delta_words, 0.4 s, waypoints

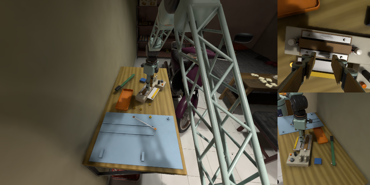R 100 651 792, 0 100 0, 49 0 87, 46. Camera 760, 0 68 74, 100 0 0

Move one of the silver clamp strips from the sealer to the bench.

R down 20 tipaway 0
